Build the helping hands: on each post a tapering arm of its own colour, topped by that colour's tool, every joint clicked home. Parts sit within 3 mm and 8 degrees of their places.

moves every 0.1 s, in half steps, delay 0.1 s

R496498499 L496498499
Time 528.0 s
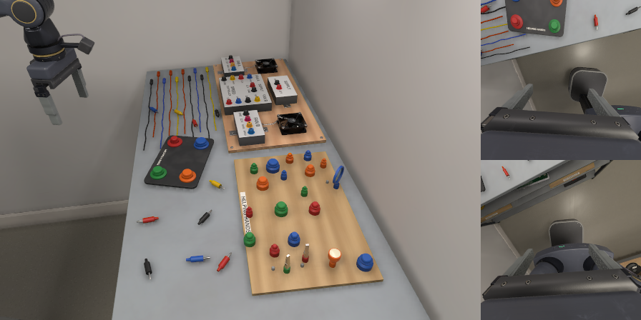C540 R370592349500600500483500401110e314528294 L401611432500600500483500401110e325532424

B501501497
B502504490
B505509480
B508513469
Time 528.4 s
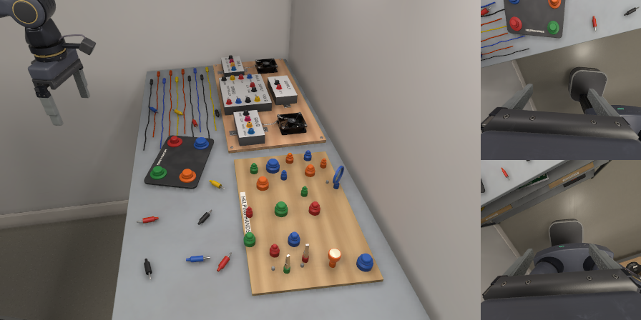C540 R370591348500600500481500402110e314528294 L403611430500600500481500402110e327532424

R500500500 B510517459
B512520449
B515524441
B517527434
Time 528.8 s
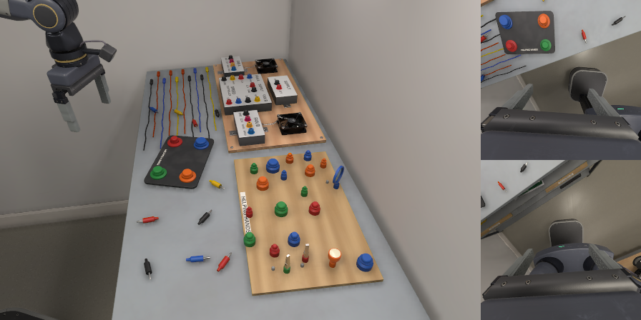C540 R375592345500600500469500405110e313528297 L418611422500600500469500405110e340532426

B519530427
B520531423
L498498498 B522533418
B522533417
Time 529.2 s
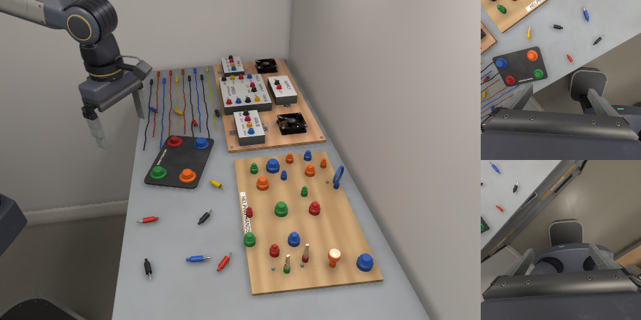C540 R383592338500600500450500413110e312528304 L441611405500600500450500413110e364532425

B523534415
B522533417
B522532418
B521532420
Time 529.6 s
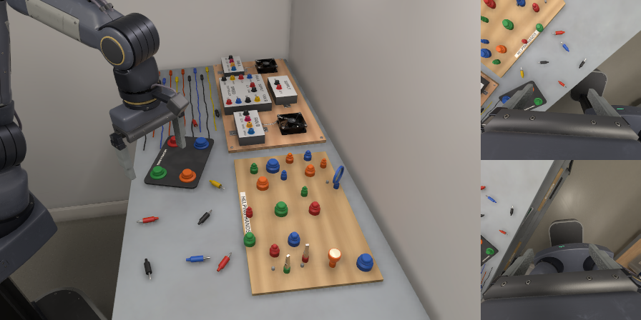C540 R390592328500600500431500428110e313528312 L462612379500600500431500428110e392532417

B520530424
B517527433
B516525437
B513522446
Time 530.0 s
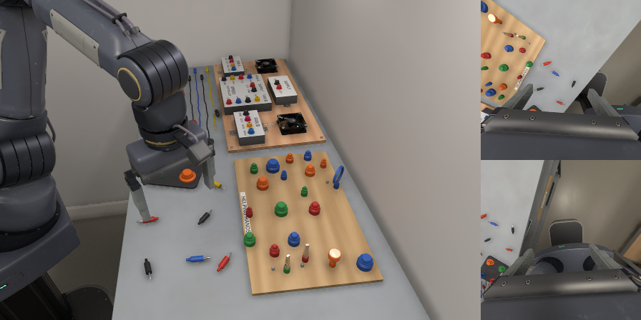C540 R394592318500600500417500444110e315528319 L475612353500600500417500444110e415532404

B511518455
B509515464
B506511475
B504507485
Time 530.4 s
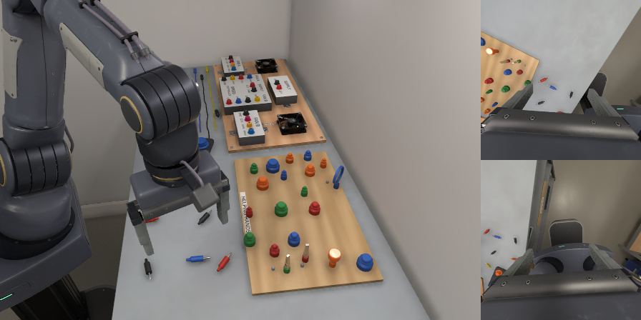C540 R395592312500600500411500455110e317528323 L480612336500600500411500455110e428532393

hold
hold
hold
hold
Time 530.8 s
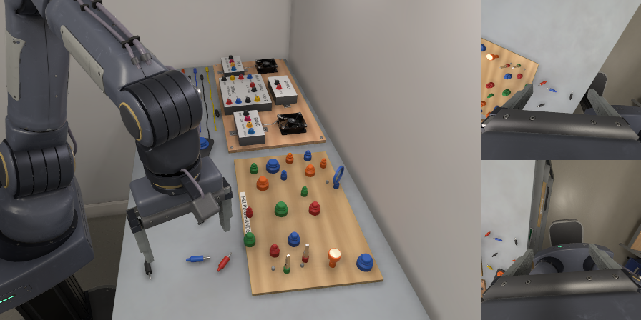C540 R395592311500600500410500456110e318528324 L480611334500600500410500456110e431532391

hold
E505501
E525504
E557510
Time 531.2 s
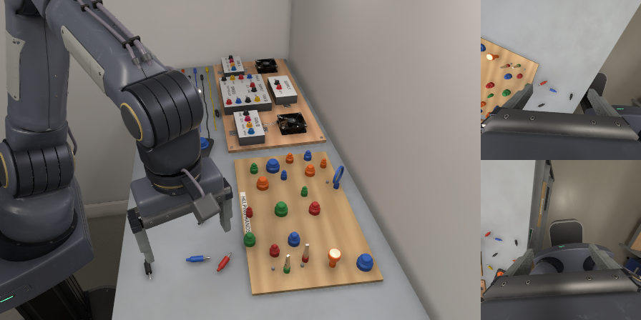C540 R395592311500600500410500456110e318528324 L481612334500600500410500456110e431532391

E592516
E619521
E632523
E629522
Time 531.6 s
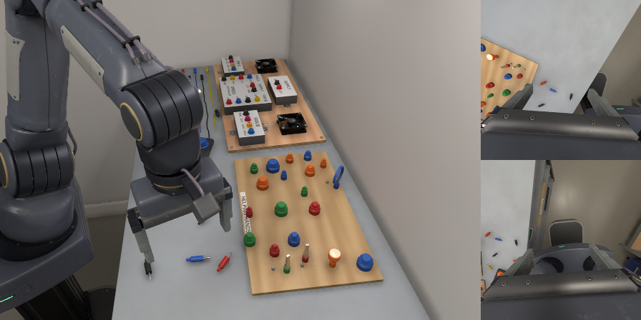C540 R395592311500600500410500456110e318528324 L481612334500600500410500456110e431532391

E609519
E576513
hold
hold
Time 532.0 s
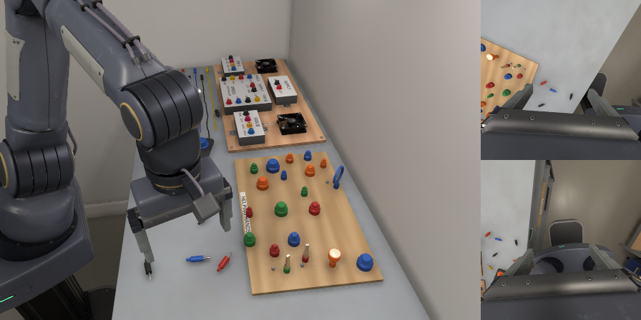C540 R395592311500600500410500456110e318528324 L480612334500600500410500456110e431532391

hold
hold
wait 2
L498498506500500500460
L504506522500496500460
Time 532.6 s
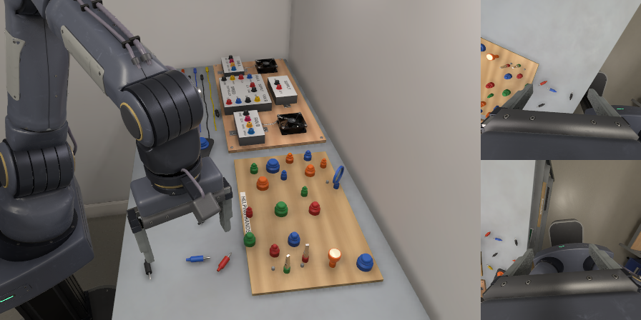C540 R395592311500600500410500456110e318528324 L481612334500600500410500456110e431532391

L513516545499490498460
L524526571499480498500
L532532589499472498460
L537536599499466496460
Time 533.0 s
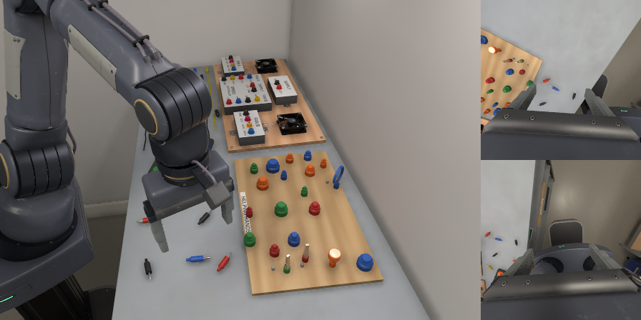C540 R395592311500600500410500456110e318528324 L484615342500600499413500450090e429532394

L537538601497466495500
L537536601497466495500
L537538601499466496500
L537538601499466496500
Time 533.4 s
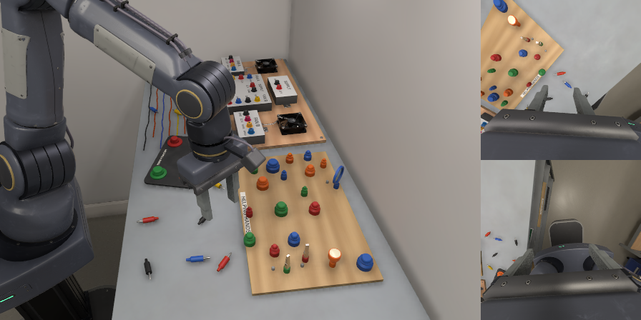C540 R395592311500600500410500456110e318528324 L492623363503600498428501431050e426531396

L537538601499466496500
L537536601499466496500
L537536601499466496500
L537538601497466495500
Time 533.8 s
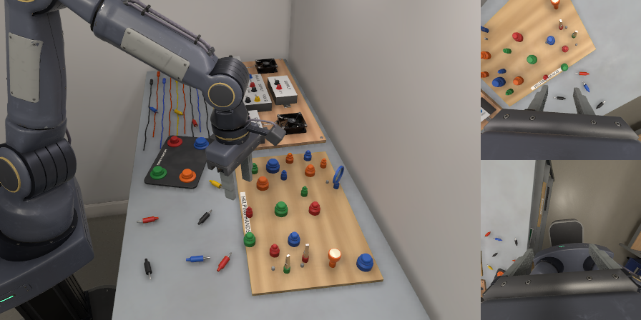C540 R395592311500600500410500456110e318528324 L500631384506600498447502415050e430532394

L537538601497466495500
L537536599499466496500
L537536601499466496500
L537538601499466496500
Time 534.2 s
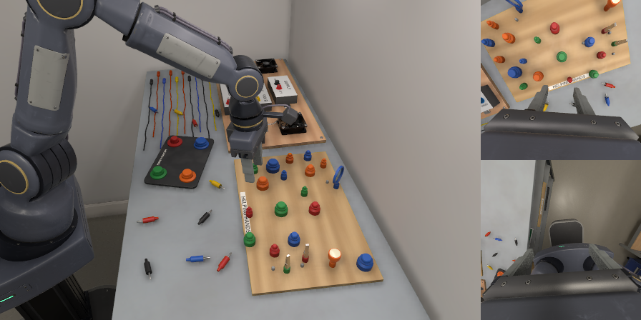C540 R395592311500600500410500456110e318528324 L508639404509600498469501405050e440536390

L537538601499466496500
L535540599499466496500
L534542596499466496500
L528540574499472496500
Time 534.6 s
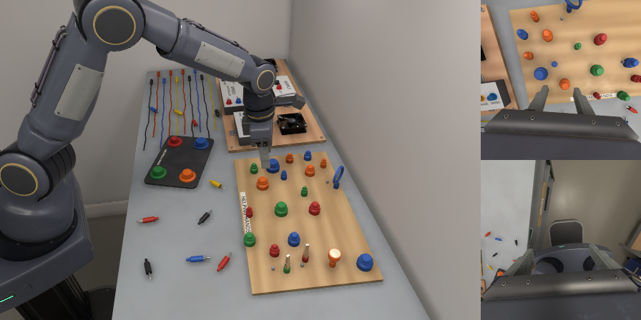C540 R395592311500600500410500456110e318528324 L516648425512599500494501400050e454546392

L519534553499478496500
L509520527499488496500
hold
hold
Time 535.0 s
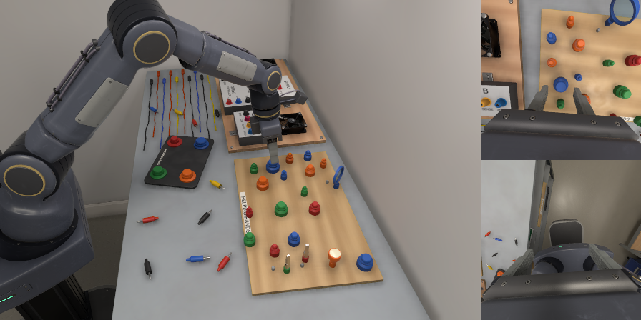C540 R395592311500600500410500456110e318528324 L521655437514599501510500400050e462554395

hold
hold
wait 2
L496496499
hold
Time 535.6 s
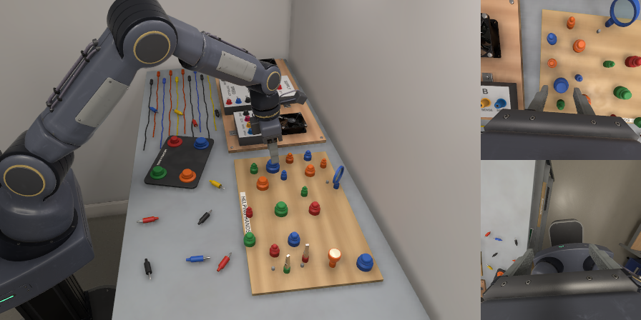C540 R395592311500600500410500456110e318528324 L521655437514599501510500400050e462553395

hold
hold
L498514499
L496530499
L496540499
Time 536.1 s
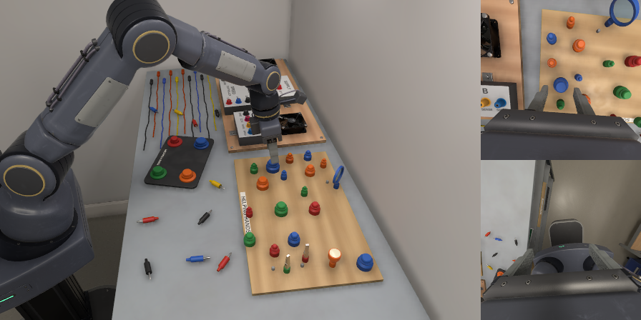C540 R395592311500600500410500456110e318528324 L521656437514599501510500400050e462554395

L498536499
L498524499
hold
hold
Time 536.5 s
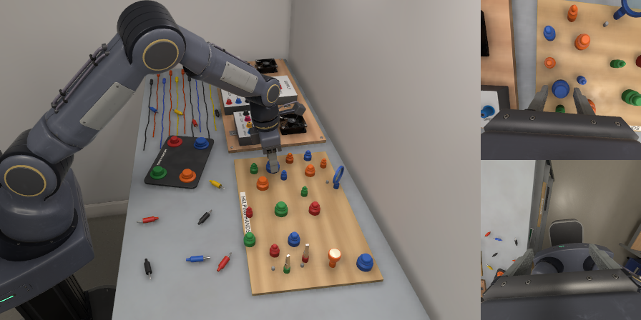C540 R395592311500600500410500456110e318528324 L521663437514599501510500400050e465557396

hold
L498498501500500500460
L498498501500500500460
L498498499500500500460
L498498499500500500460
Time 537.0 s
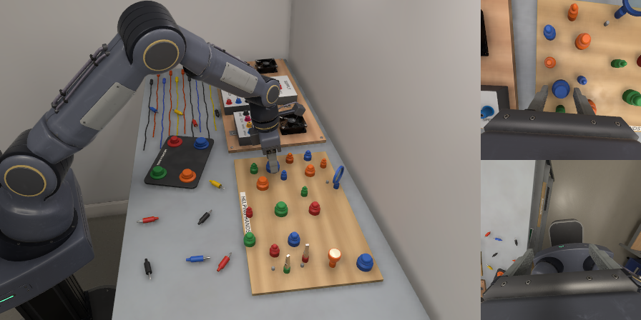C540 R395592311500600500410500456110e318528324 L521663437514599501510500400045e465557396

L498498499500500500468
hold
L498492501500498500500
L488468507500496500500
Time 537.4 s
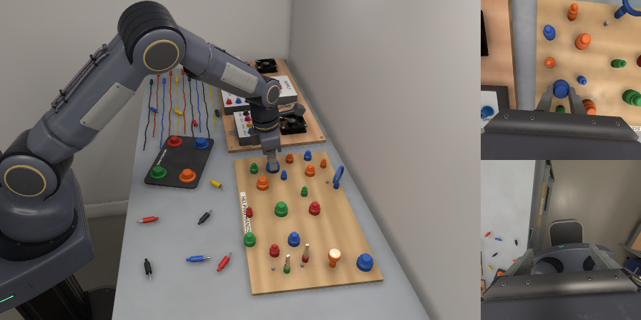C540 R395592311500600500410500456110e318528324 L521663437514599501510500400031e465557396

L475442514500494500500
L445438529500486500500
L417454546500480500500
L398476557500476500500
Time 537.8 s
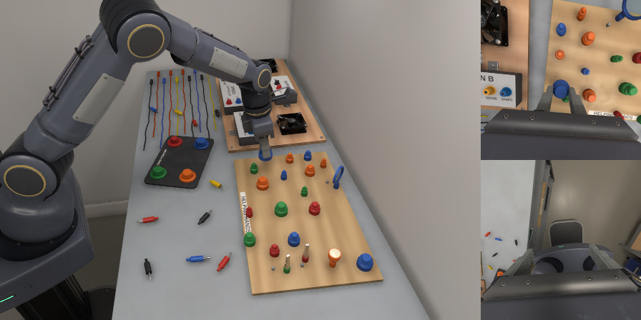C540 R395592311500600500410500456110e318528324 L513653441514599502517500401031e459551396

L393488560500474500500
L395496559500474500500
L393496560500474500500
L395498561500476500500
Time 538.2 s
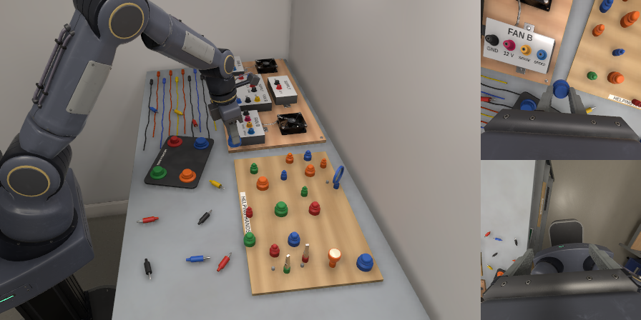C540 R395592311500600500410500456110e318528324 L492651453514599505535500406031e451545399

L397500559500476500500
L412510549500480500500
L432516538500484500500
L457514522
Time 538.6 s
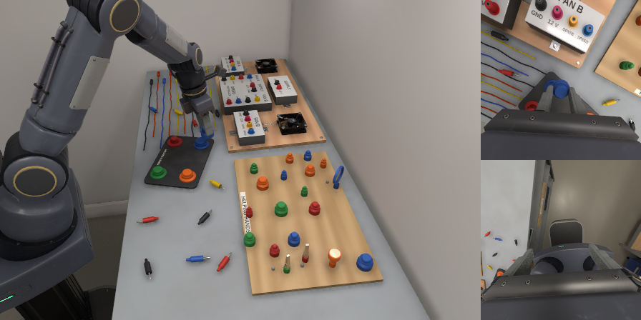C540 R395591311500600500410500456110e318528324 L473653464513599507549499413031e447543403

hold
hold
L498498499
L498500501
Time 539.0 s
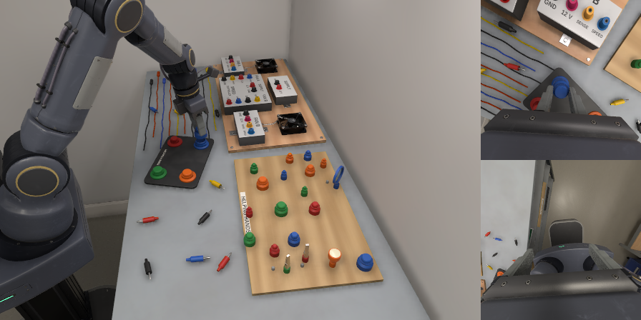C540 R395592311500600500410500456110e318528324 L469654466513599507551499414031e448544405

L496510499
L496518499
L496520499
L498514499
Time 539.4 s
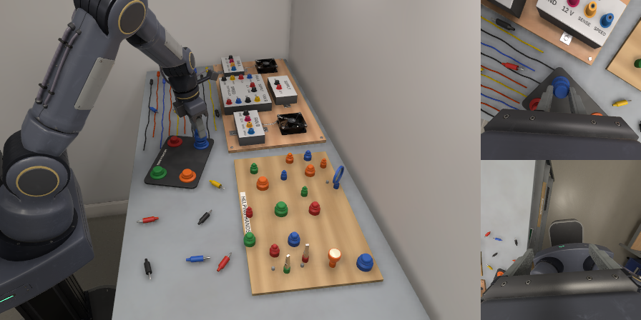C540 R395592311500600500410500456110e318528324 L469656466513599507551499414031e449545406

L498510499
L498510499
L498514499
L498520499
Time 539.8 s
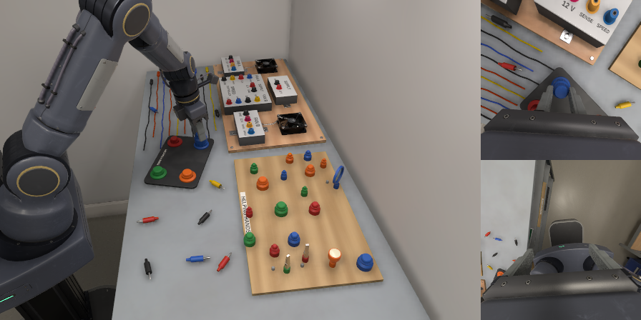C540 R395592311500600500410500456110e318528324 L469659466513599507551499414031e450546407

L498520499
L498526499
L498530499
hold
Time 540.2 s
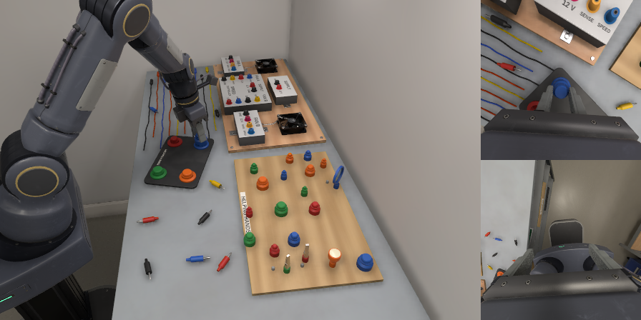C540 R395592311500600500410500456110e318528324 L469660466514599508551499414031e451547407

L498520499499500504500
L498512499
L498502499
L498494499
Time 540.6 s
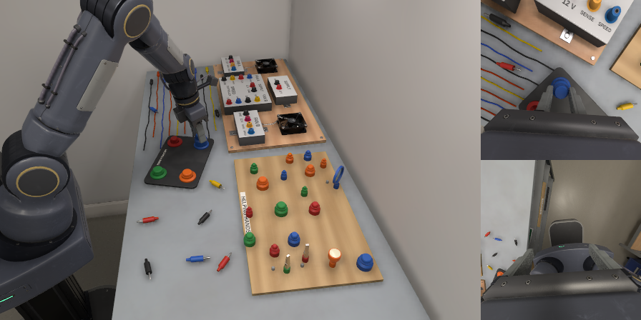C540 R395592311500600500410500456110e318528324 L469660466513599507551500414031e451547407

L498492499
hold
hold
hold
L498492501500500500515
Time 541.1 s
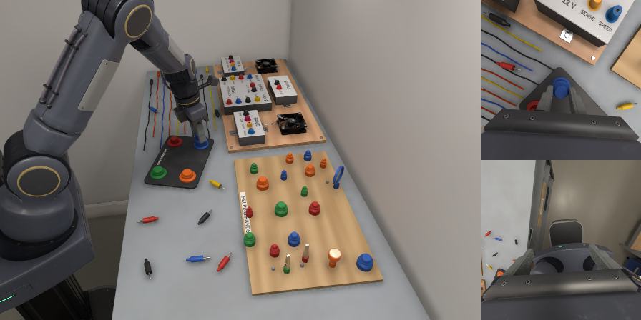C540 R395591312500600500410500456110e318528324 L469660466512599507551500414031e451547407

hold
hold
hold
hold
hold
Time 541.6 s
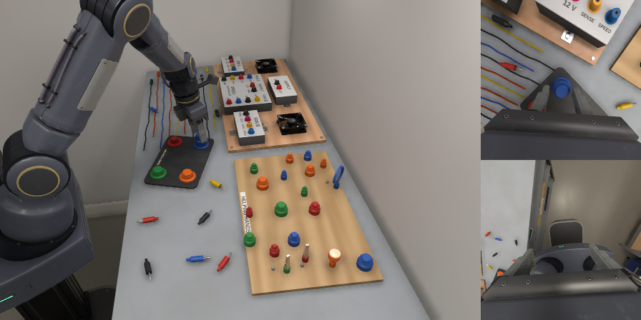C540 R395591311500600500410500456110e318528324 L469659466512599507551500414046e450547407

L501496498
L504472493501502498500
L510446484501504498500
L531432461501506498500
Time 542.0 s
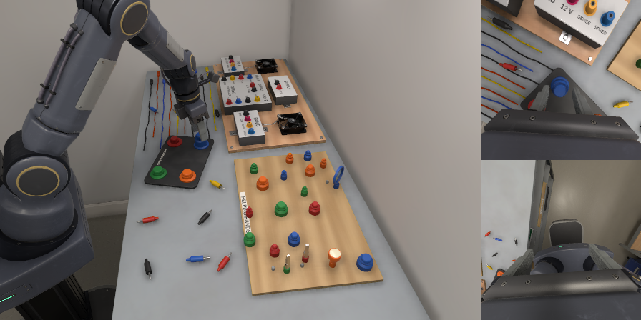C540 R395592312500600500410500456110e318528324 L469656465513599507551500414046e449546406

L554438438501510498500
L569458421501512498500
L575476415501512498500
L578490409501512498500
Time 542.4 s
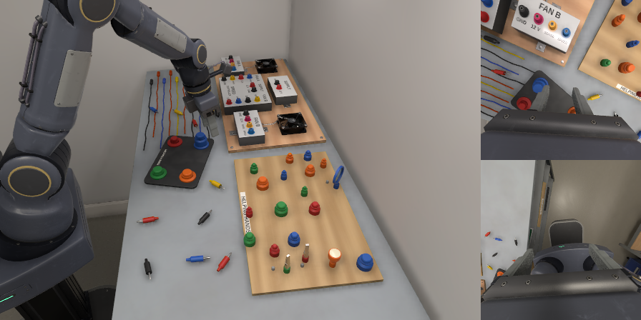C540 R395592311500600500410500456110e318528324 L481645453514599507544500410046e441538398

L579500407501512498500
L578504409501512498500
L579508407499512496500
L578508411501512496500
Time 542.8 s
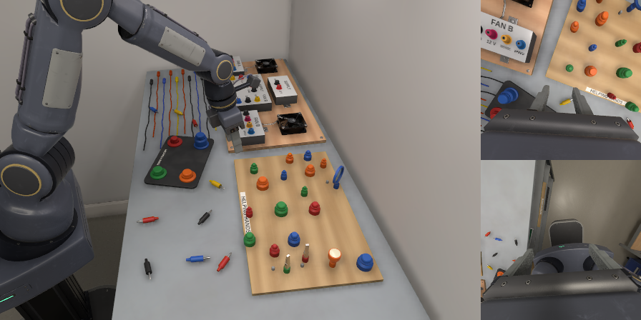C540 R395592311500600500410500456110e318528324 L498645434516599506537500407046e440537394

L578508409501514496500
L578508409501514498500
L576508411499512498500
L576508411499512498500
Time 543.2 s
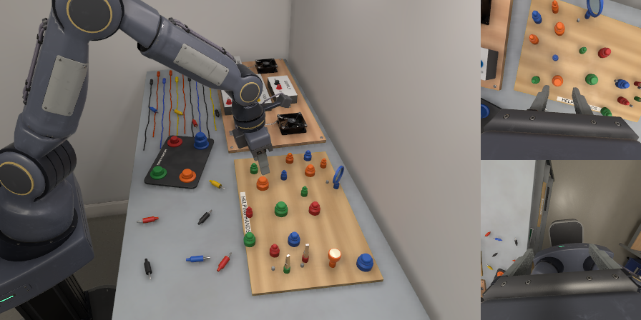C540 R395592311500600500410500456110e318528324 L514647415518598505528500404046e446540390

L578508411501512496500
L578508409501512496500
L578508409501512496500
L578508411501512496500
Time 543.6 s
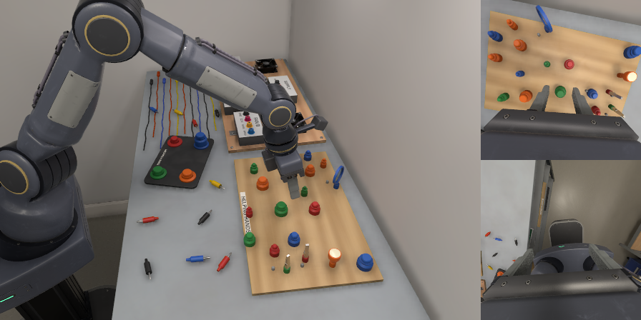C540 R395592311500600500410500456110e318528324 L531649396520598504520500402046e454545383

L575508413501512498500
L576508411499512498500
L575510413499512496500
L575510413499512496500
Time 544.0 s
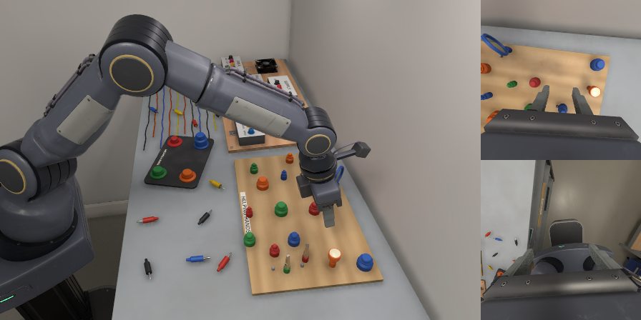C540 R395592311500600500410500456110e318528324 L547652378522598502511500401046e464555375

L573514414501512496500
L563518428501512496500
L547520448501508498500
L526510474499504498500
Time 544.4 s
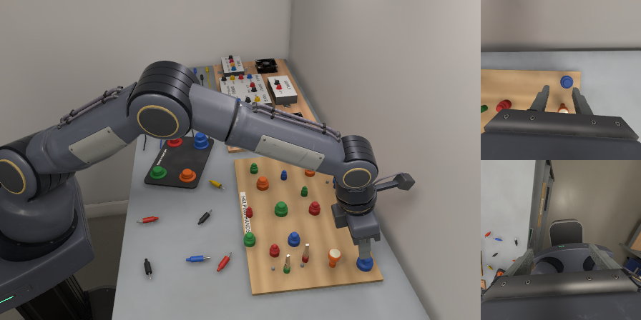C540 R395592311500600500410500456110e318528324 L561655361524597501503501400046e473569367

L507502489
hold
hold
L496510501
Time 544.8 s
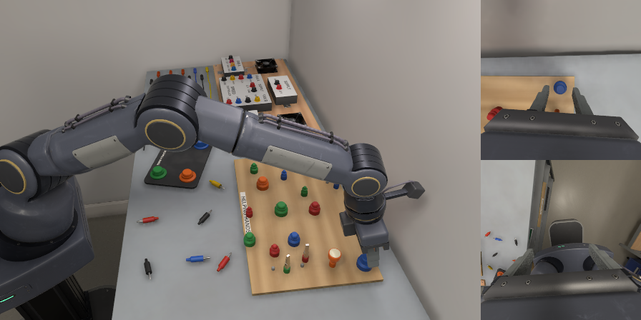C540 R395592311500600500410500456110e317528324 L564657359524597500502500400046e475574366

L494522500
L493530502
L496528501
L498518501
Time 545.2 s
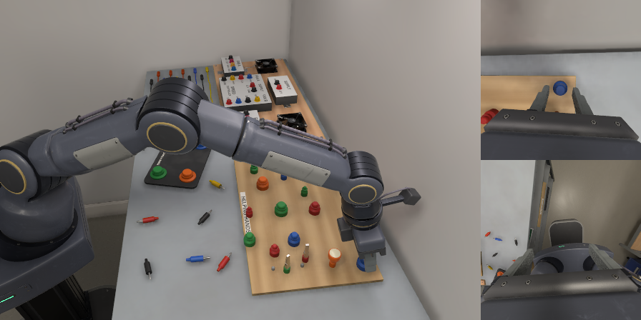C540 R395592311500600500410500456110e318528324 L563661359524597500502500400046e476575365

hold
hold
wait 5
L497496503500500500460
L498498501500500500460
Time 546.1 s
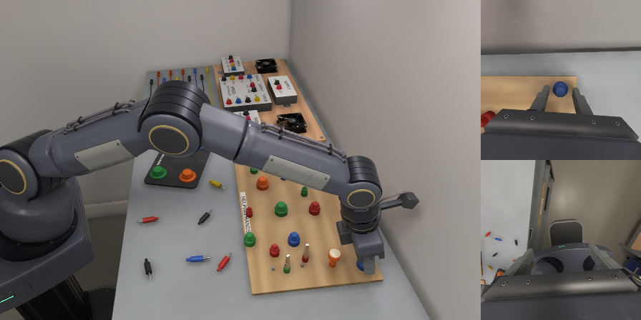C540 R395592311500600500410500456110e318528324 L563663359524597500502500400046e476576365

L498498501500500500460
hold
L496496501500500500460
L496496501500500500471
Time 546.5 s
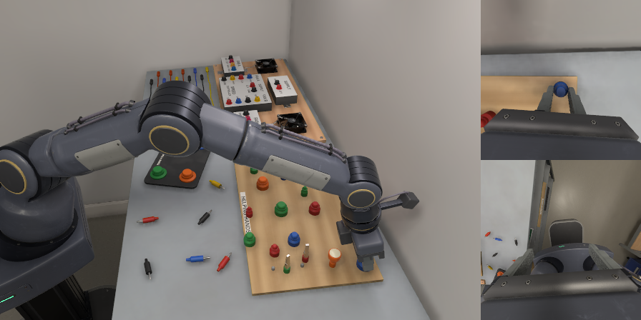C540 R395592311500600500410500456110e318528324 L563663359524597500502500400026e476576365

hold
hold
L494486507
L486464515
L468448533
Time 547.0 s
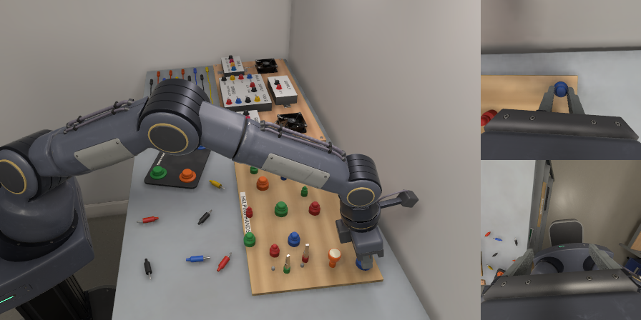C540 R395592311500600500410500456110e318528324 L563662360524597500502500400025e476576366

L448448556
L432458577
L423468587
L418478590
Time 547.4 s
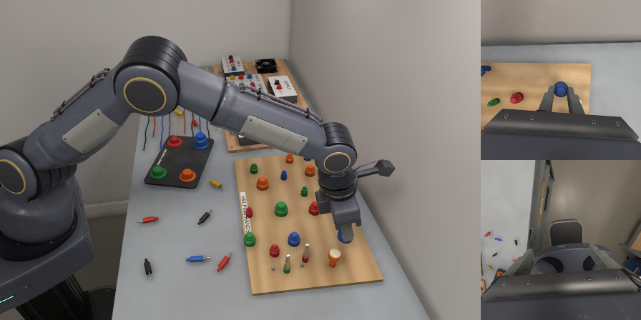C540 R395592311500600500410500456110e318528324 L552652372524597500502500400025e469562371

L417486592
L417490592
L418492590
L418492590
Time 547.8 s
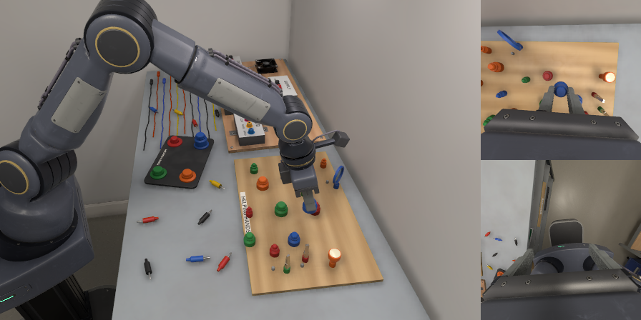C540 R395592311500600500410500456110e318528324 L535650390524597500502500400025e459549381

L420492588
L422492589
L420494590
L420494590
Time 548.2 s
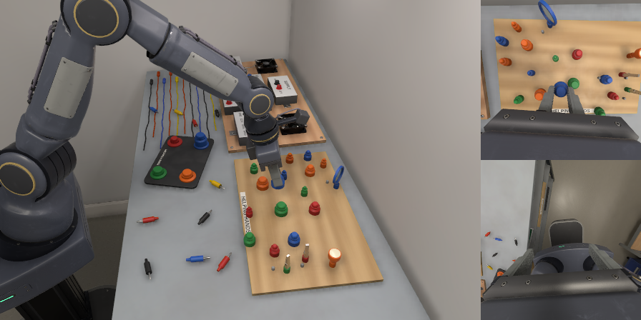C540 R395592311500600500410500456110e318528324 L519649409524597500502500400025e449542390

L417494592
L420492588
L420494590
L419492592
